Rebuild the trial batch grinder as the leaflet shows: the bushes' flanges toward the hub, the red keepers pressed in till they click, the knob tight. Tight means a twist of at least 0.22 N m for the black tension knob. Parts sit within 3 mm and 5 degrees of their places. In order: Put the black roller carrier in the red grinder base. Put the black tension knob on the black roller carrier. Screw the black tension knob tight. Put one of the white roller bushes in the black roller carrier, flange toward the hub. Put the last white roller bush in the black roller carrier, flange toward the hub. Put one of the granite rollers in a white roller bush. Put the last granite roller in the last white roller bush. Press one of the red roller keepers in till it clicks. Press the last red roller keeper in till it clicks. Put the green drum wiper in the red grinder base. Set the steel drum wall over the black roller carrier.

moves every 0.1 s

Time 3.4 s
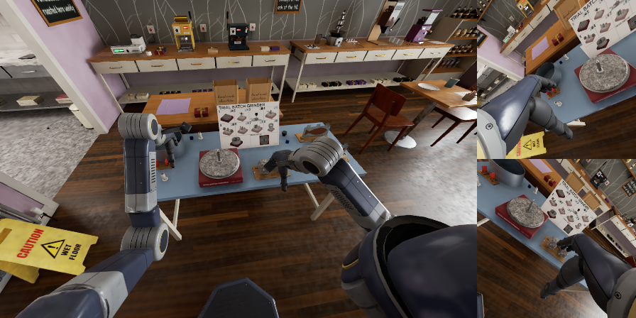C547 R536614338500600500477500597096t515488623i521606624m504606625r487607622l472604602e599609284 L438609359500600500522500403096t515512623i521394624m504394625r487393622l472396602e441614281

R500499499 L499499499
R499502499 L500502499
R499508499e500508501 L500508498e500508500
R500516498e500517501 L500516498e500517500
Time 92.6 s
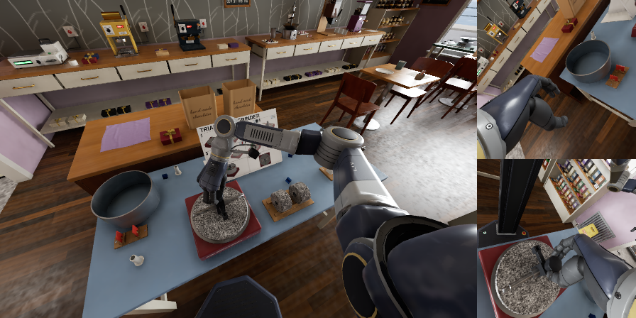C547 R483622322500600500445500417031t516524624i523569625m506569625r490541557l479541552e566571327 L337601279501600498498498400052t515486625i524420625m506420625r490460566l478461560e381581204

R501501500500552500500e546501486
R501501500500552500500
R501500500501550500500t502534487r500501499e533474489
R501500500501542501500e520453494
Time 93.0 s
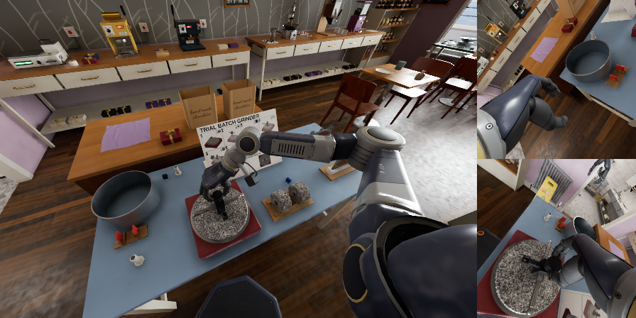C547 R483622322500600500403500478031t516524624i524569625m506569625r490542556l478542551e583567322 L337601280501600498498498400052t515486625i524420625m506420625r490460566l478461560e381581205

R501501500500534501500e505443497
R502501500500530500500
R502500500500528499500e489457498
R502501500500527500500
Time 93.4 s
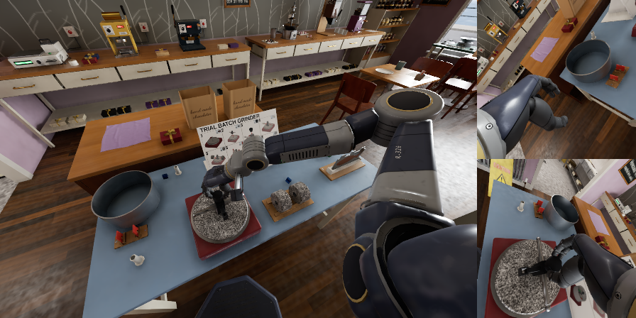C547 R483622322501600500402501522031t516524624i524569625m506569625r490542556l478542551e583544320 L337601280501600498498498400052t515486625i524420625m506420625r490460566l478461560e382581205

R502501500500526500500
R502501500500526500500
R502501500500530500500e486511508
R502501500500538500500
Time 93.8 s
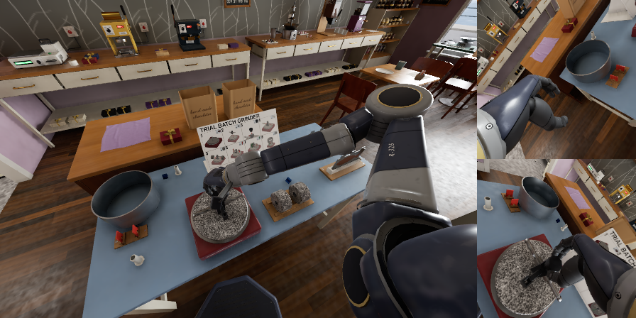C547 R483622322500600500421500561031t516524624i524569625m506569625r490542556l478542551e579543322 L337601280501600498498498400052t515486625i524420625m506420625r490460566l478461560e381581205

R502501500500545499500e463517516
R501501501500550499500
R501500501501552499500e443514514
R502500500501552499500
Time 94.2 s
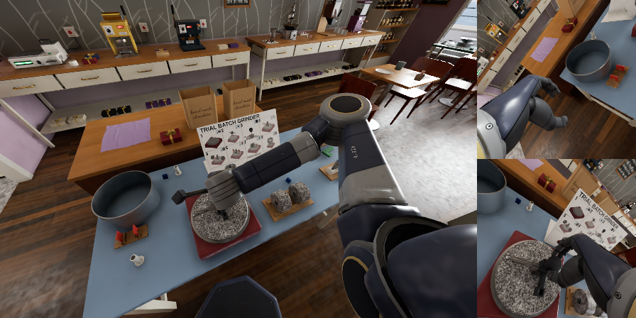C547 R483622322500600500483500599031t515524624i524569625m506569625r490542556l478542551e559550328 L337601280501600498498498400052t515486625i524420625m506420625r490460566l478461560e382581205

R502501500500552499500e446511503
R503501500500552499500e447490496
R503500500500547499500e453475491
R502500499500529499500
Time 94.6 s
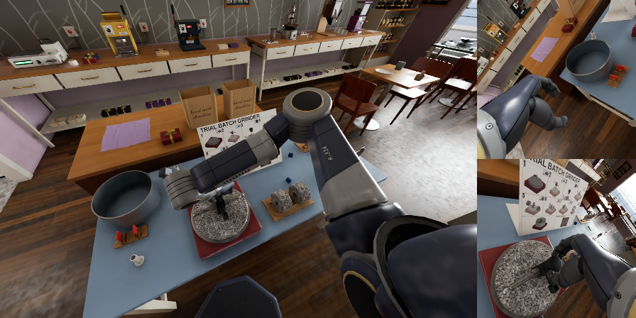C547 R484622322500600500551500586031t515524624i523569625m506569625r490542556l478542551e538547327 L338601280501600498498498400052t515486625i524420625m506420625r490460566l478461560e382581205

Re489496497
hold
hold
Rt502525492i499489497m500487495
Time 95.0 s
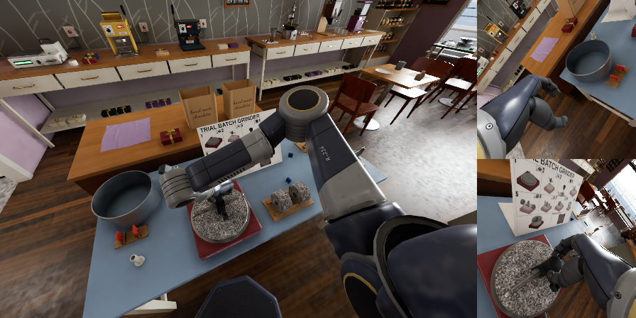C547 R483622322500600500554500584031t515524624i523569625m506569625r490542556l478542551e536546326 L338601280501600498498498400052t515486625i524420625m506420625r490460566l478461560e382581204

Rt500507499i500497500m500496499
Rt500499500i500501500m500501500
Rt500498500i500502500m500502500
R502500499t500498500i500503500m500503500
Rt500496500i500504500m500504500r500500501
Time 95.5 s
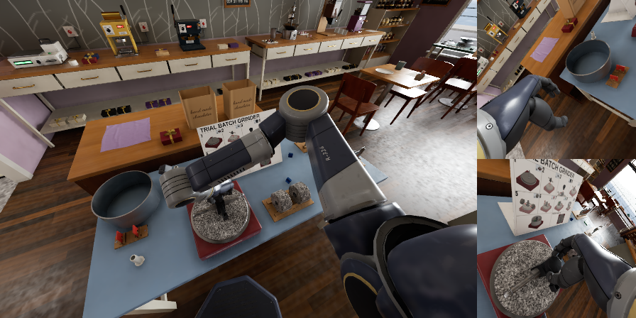C547 R484622322501600500554500584037t515520624i524571625m506572626r490542556l478542551e536546326 L338601280501600498498498400052t515486625i524420625m506420625r490460566l478461560e382581204

Rt500494500i500507500m500506500r500498503l500500503
Rt500496500i500504500r500498506l501498505
Ri500502500r500499504l500499503
Rr500500502l501498503
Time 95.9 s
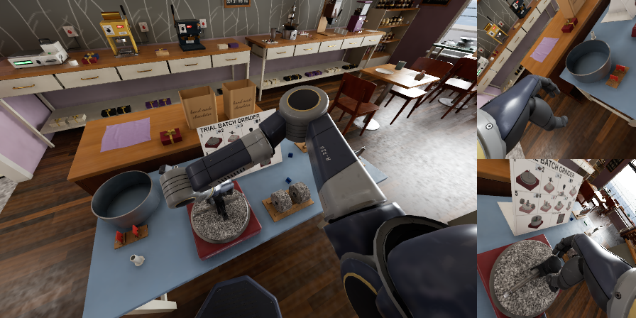C547 R484622322501600500554500584047t515515624i524577625m506578626r490540561l479540555e536546326 L338601280501600498498498400052t515486625i524420625m506420625r490460566l478461560e382581204

R501500499500496500500t500501500r500500502l500499504
R501500500500477500500l501498503
R502499500500457500500r500500502l500500502e529484501
R502499499500449501500r500500502l500500501
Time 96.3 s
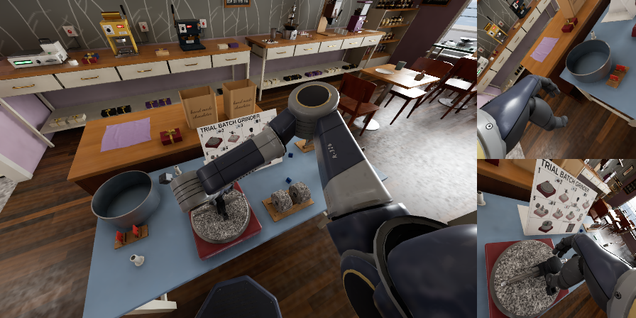C547 R484622322501600500523500597046t515516624i524577625m506578626r490540563l479539559e543543327 L338601280502600498498498400052t515486625i524420625m506420625r490460566l478461560e382581204

R502499499500448501500r500500502e548484497
R502500499500448500500r500500502e551485493
R501500499500450500500
R501499499500455501500e544489488
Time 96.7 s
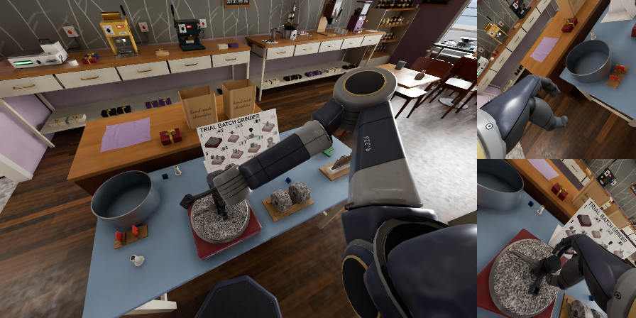C547 R483622322501600500448500585046t515516624i524577625m506578626r490540566l479539559e564537324 L337601280501600498498498400052t515486625i524420625m506420625r490460566l478461560e382581204

R501499499500460501500e535490488
R501499499500464500500e530501491
R501499499499470500500e525510495
R501499500499474501500e519509496
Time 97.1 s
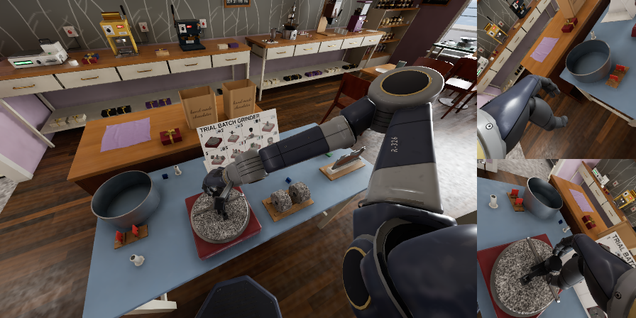C547 R484622321501600500411501546046t515516624i524577625m506578626r490540566l479539559e577536321 L337601280501600498498498400052t515486625i524420625m506420625r490460566l478461560e382581205

R502500500500475501500e513507497
R501500500500475501500
R501499500500474501500e508516501
R501499500500474500500
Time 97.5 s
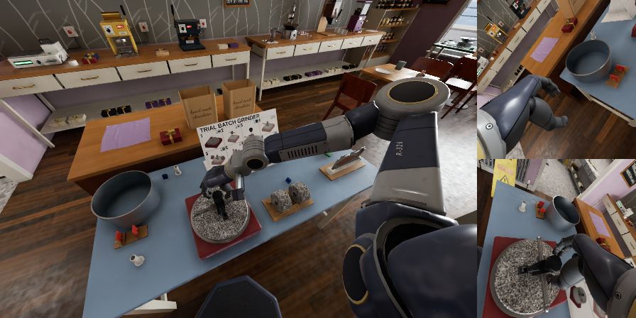C547 R483622322500600500400500509046t515516624i524577625m506578626r490540566l479539559e581540320 L337601280501600498498498400052t515486625i524420625m506420625r490460566l478461560e382581205

R501500499500474500500
R501500498500472500500
R502500499500463500500e489537508
R501500499500454500500
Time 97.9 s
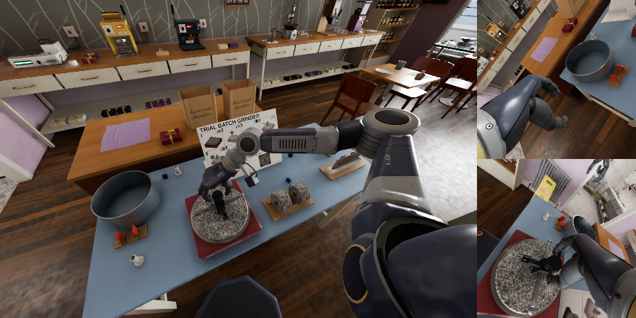C547 R483622322500600500407500464046t515516624i524577625m506578626r490540566l479539559e581557323 L337601279501600498498498400052t515486625i524420625m506420625r490460566l478461560e381581204

R500499499500450500500e466523513
R501499499500449500500e455510514
R501500499500448500500
R501500499501448500500e448501509
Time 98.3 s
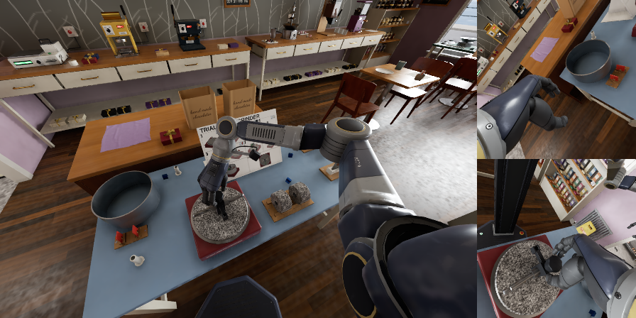C547 R483622322499600499459499409046t515516624i524577625m506578626r490540566l479539559e564565328 L337601279501600498498498400052t515486625i524420625m506420625r490460566l478461560e382581204

R501500499501448499500e445493506
R502500500501451499500
R501499500501470499500
R501498500501490499500
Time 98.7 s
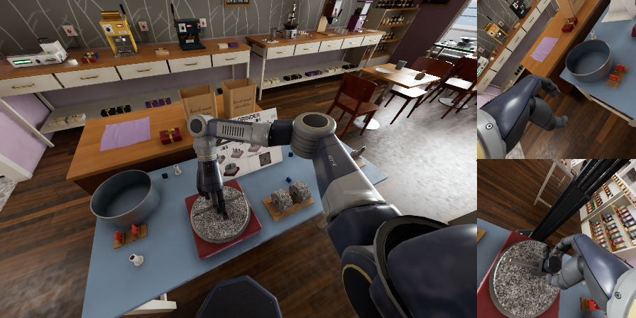C547 R484621322500600499522499402046t515516624i524577625m506578626r490540566l479539559e547562329 L338600279502600498498498400052t515486625i524420625m506420625r490460566l478461560e382580204

hold
Rt500504500i500496500m500495500
Rt500505500i500495500
Rt500505500m500494500
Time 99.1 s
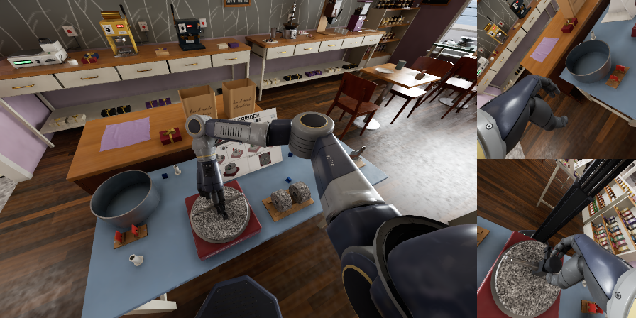C547 R484621322500600500523500403040t515519624i524574625m506574626r490540566l479539559e546562329 L337600279501600498498498400052t515486625i524420625m506420625r490460566l478461560e381580204

Rt500504500i500496500m501494500
Rt500504500i500496500m501494500
Rt500499500i500499500m500499499
Rt501512497i499495499m499493497r500500499l500500499
Rt502526492i498489497m499487495r500500497l501500497
